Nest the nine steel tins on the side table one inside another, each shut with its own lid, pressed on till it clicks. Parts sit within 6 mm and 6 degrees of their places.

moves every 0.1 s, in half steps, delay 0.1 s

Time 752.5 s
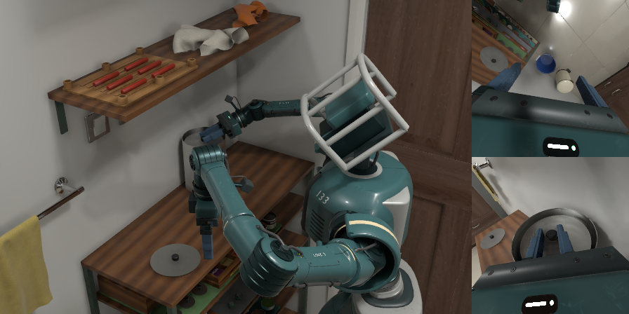C530 R464745707410531469467500594026e580713692 L480715523500600500491500400110e509678455

R500462494501500498510
R496462468504496491500
R491476440505494486500
R486488413506492482500
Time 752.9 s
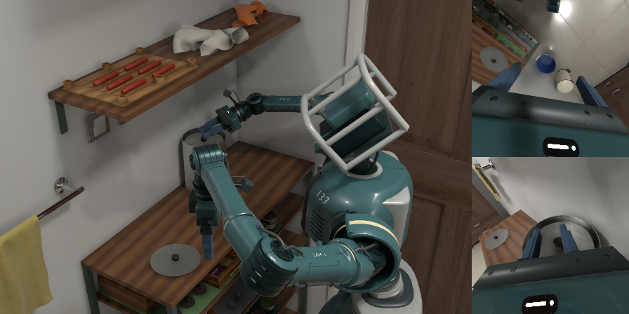C530 R464739702412535468465500594036e581712692 L481715523500600500491500400110e509678455

R487498400507490480500
R485506392509488479500
R485514392509488479500
R485524392509490479500
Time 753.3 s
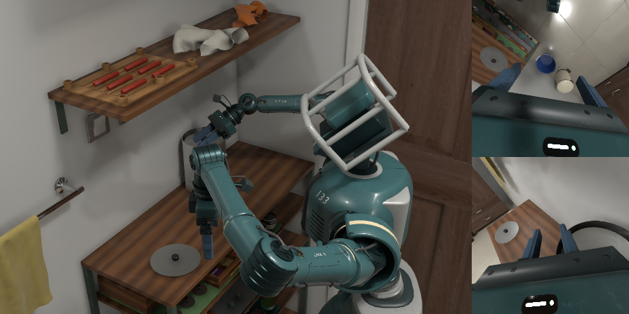C530 R461739681421549464458500591036e580711692 L480715523500600500491500400110e509678455

R486532394509490479500
R487540398511490479500
R488546402511488479500
R486552404512488481500
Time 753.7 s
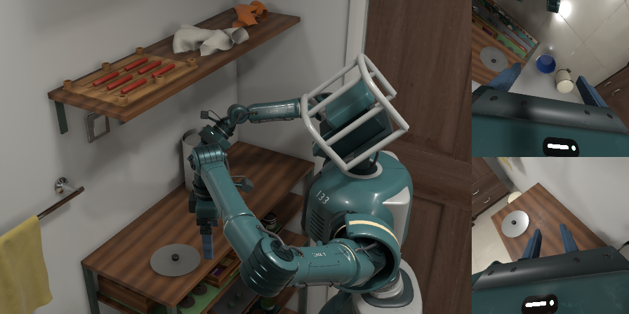C530 R458746659432563463452500588036e571713692 L480715523500600500491500400110e509677455

R487554406512490481500
R488556404512490481500e421514489
R489556406514490480500e417512484
R487554406514488480500e412514477
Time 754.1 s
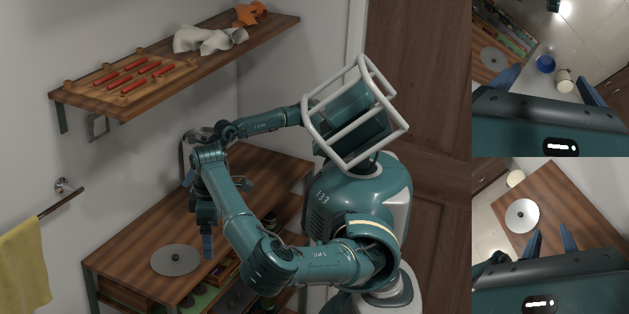C530 R455758639445575464445500583036e556717691 L480715523500600500491500400110e509677455

R487556408514490480500
R487556408514490482500
R489556408514490482500
R490554410512490483500
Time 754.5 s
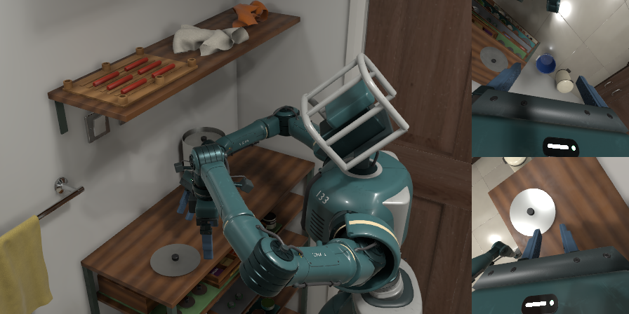C530 R452770620459586468438500579036e537721685 L480715523500600500491500400110e509677455

R489550416513490484500
R491540432511492487500
R494528452508494492500e455504462
R498514476
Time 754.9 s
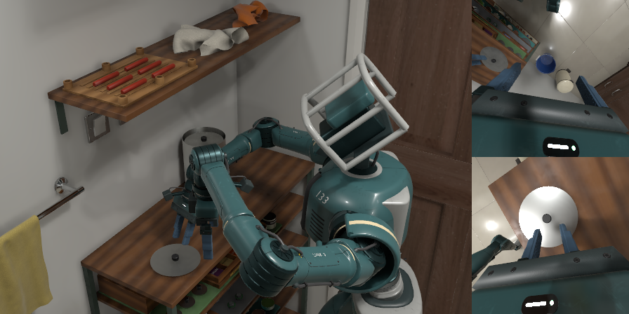C530 R450779604471592474434500575036e520725673 L480715523500600500491500400110e509677455

hold
R500500500500500500500
hold
R498502499
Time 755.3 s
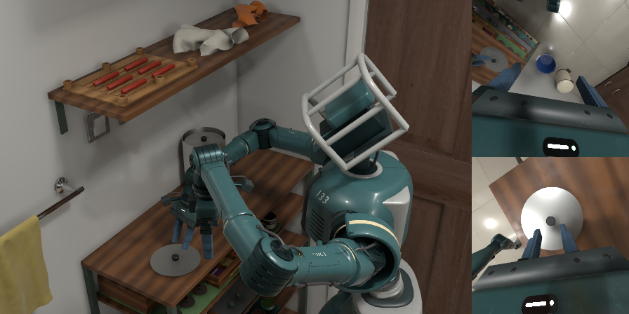C530 R450781602472592474433500574036e517725671 L480715523500600500491500400110e509677455

R488514493
R480528485500500500496
R481538482
R484536485500500500494
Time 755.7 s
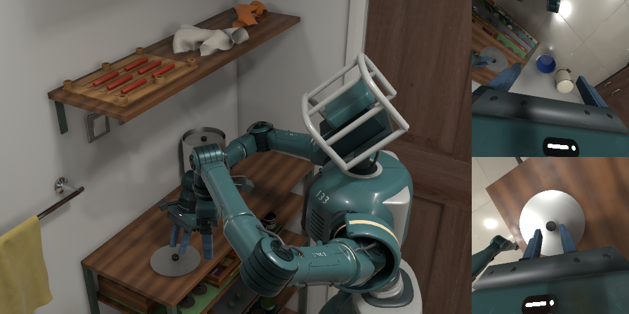C530 R447785600472593474433500574032e515726668 L480715523500600500491500400110e509677455

R490528494
R497520497
R500512500
hold
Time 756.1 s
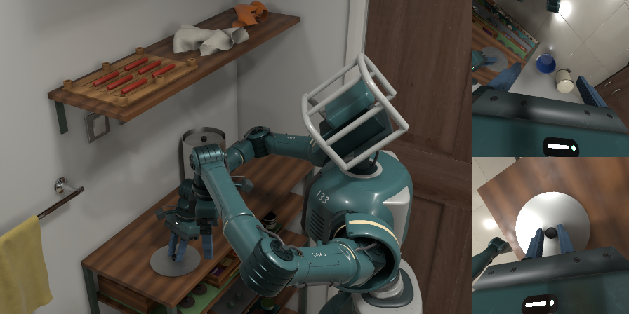C530 R446790598472593474433500574028e513729666 L480715523500600500491500400110e509677455

hold
R500500500500500500472
hold
hold
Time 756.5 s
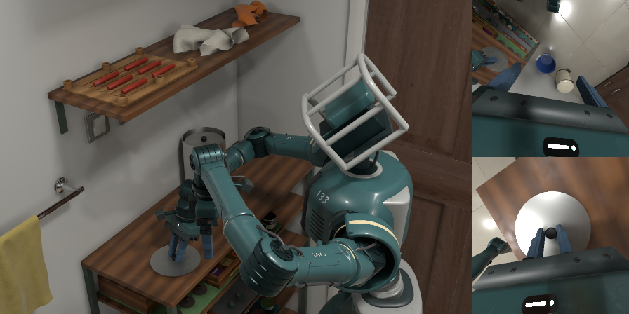C530 R446790598472593474433500574021e513729665 L480715523500600500491500400110e509677455

hold
R500496500
R501476506500502500500
R503452514500506500500
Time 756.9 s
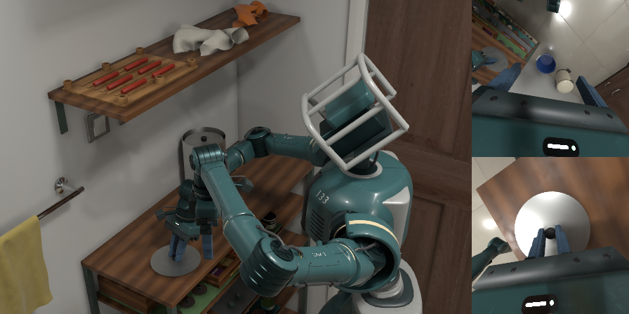C530 R446789599472593475433500574020e514729666 L480715523500600500491500400110e509677455

R508428533500514500500
R515416552500518500500
R518410564500522500500
R519410565500522500500
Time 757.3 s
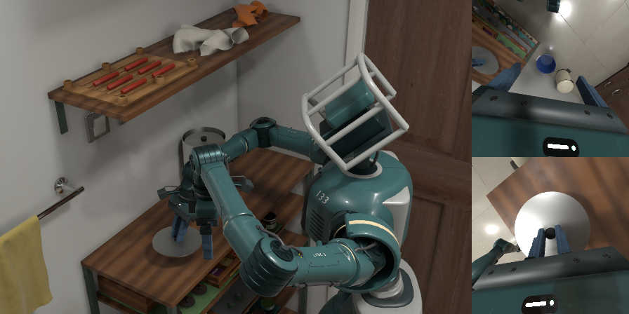C530 R448775606469592477441500581020e517723671 L480715523500600500491500400110e509677455

R519410567500522500500
R522414569500522500500e541458533
R521416573500522500500
R522418577500524498500
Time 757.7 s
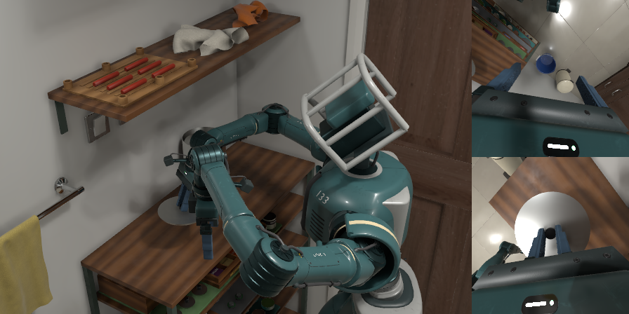C530 R453756621466592483455500589020e526715679 L480715523500600500491500400110e509678455

R522424579500522498500
R523428585500522500500
R527438590500522500500
R528448596502524500500
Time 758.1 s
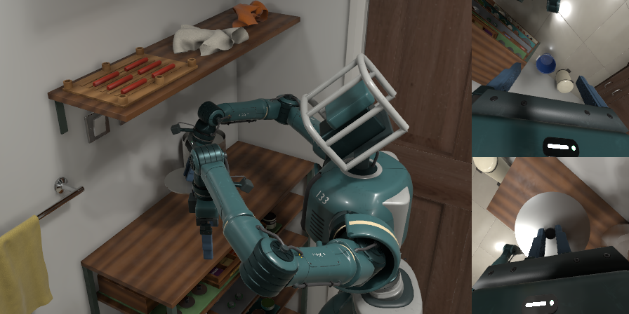C530 R458739640463592488472501596020e539709686 L480715523500600500491500400110e509678455

R528462602502524500500
R529476606500522500500
R532488610500522500500
R532498610500522500500
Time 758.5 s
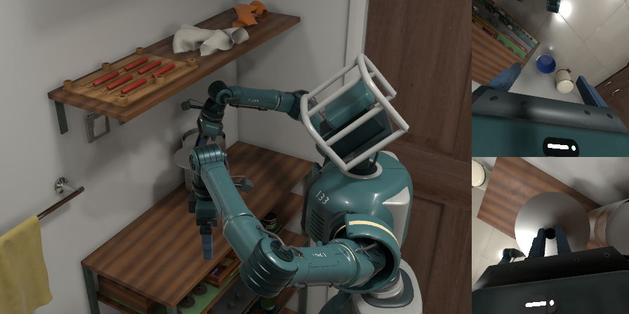C530 R465733662462592494488501599020e551709690 L480715523500600500491500400110e509678455

R532504610500524500500
R532506610500524500500
R532506610502524500500
R530506610502522500500
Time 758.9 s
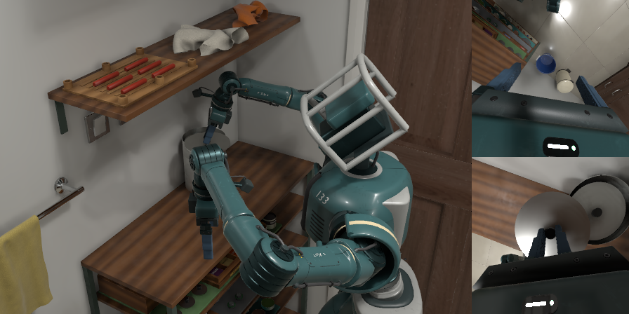C530 R470734682461592500503502600020e560710692 L480715523500600500491500400110e509678455

R530508612500522500500
R531510608500522500500
R531510606502524500500
R529508600502522500500
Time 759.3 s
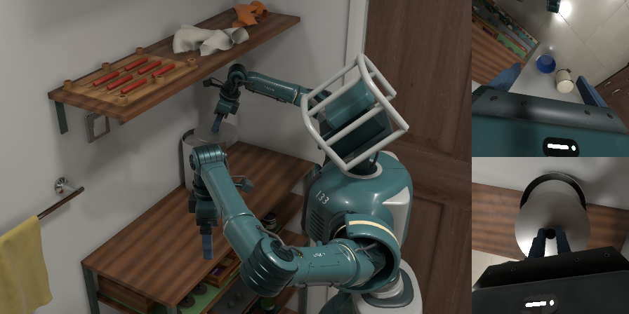C530 R477736705462592506519502598020e567711692 L480715523500600500491500400110e509678455

R525506582500518500500
R517506560500512500500
R507504529
R502500508502502500500
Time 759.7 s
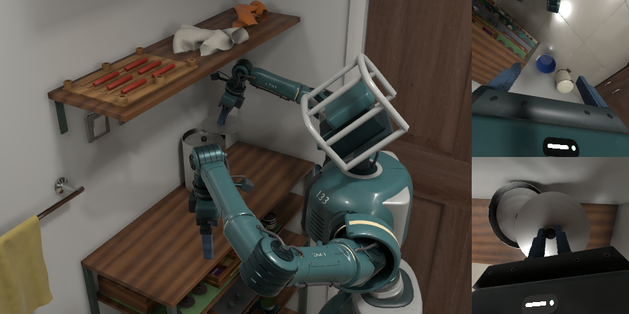C530 R481738721463592510530502595020e569711692 L480715523500600500491500400110e509678455

hold
hold
hold
hold
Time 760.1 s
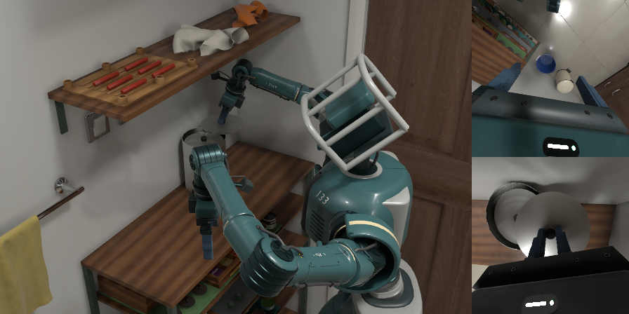C530 R481738721463592511531501595020e569711692 L480715523500600500491500400110e509678455

R498500500
R498502500
hold
hold
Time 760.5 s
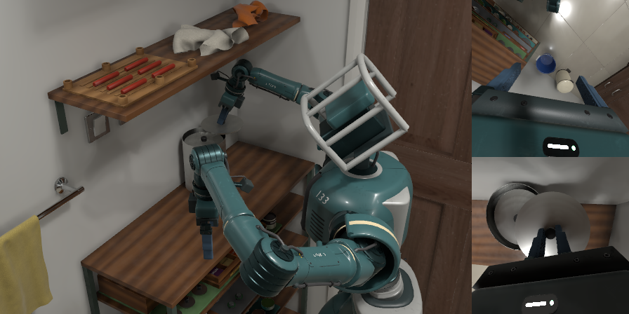C530 R481738721463592511531501595020e568711692 L480715523500600500491500400110e509678455

hold
R483500484500500498500
R466502465499500494500
R452504450498500492500e450492496
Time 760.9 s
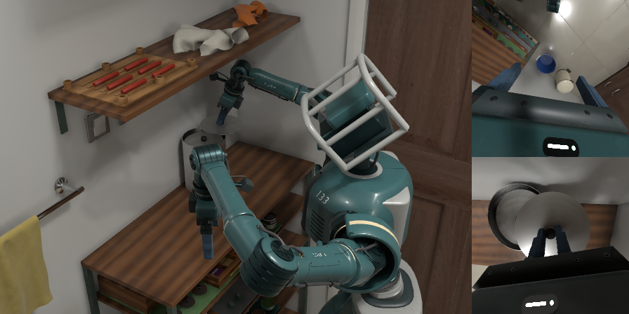C530 R478738718465593510531501595020e565711692 L481715523500600500491500400110e509678455

R449506445498500492500e449490492
R450506449496500493500e451492492
R458508457496500493500
R471508476
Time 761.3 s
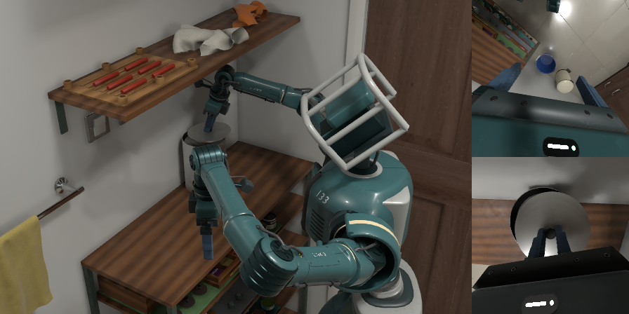C530 R469739709470595508531501595020e557710691 L480715523500600500491500400110e509677455

R484508494
R490506502
R490504502
R494504501501500504500
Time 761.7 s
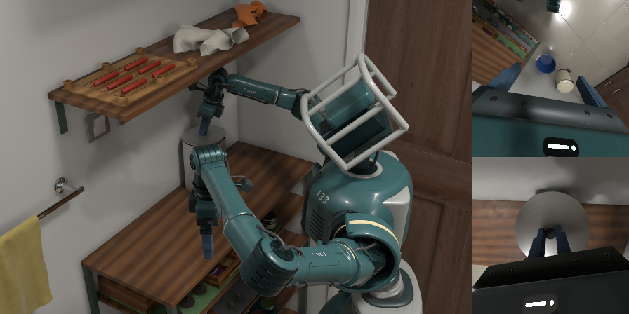C530 R465741707471595508531501595020e552710690 L480715523500600500491500400110e509677455

R498506500504500507500
R500508500505500511500
R500508500503500514500
R498506500
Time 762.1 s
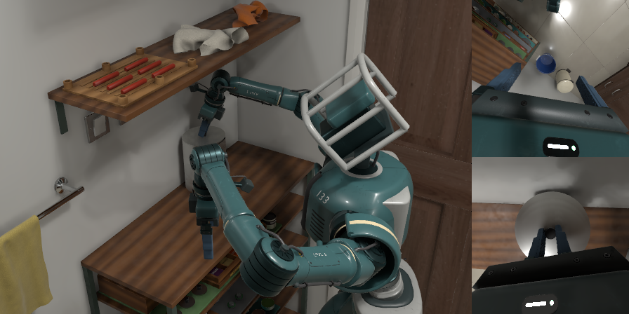C530 R465742707466593510531501595020e555711691 L481715523500600500491500400110e509677455

hold
hold
R498512500
R498524500500500498500
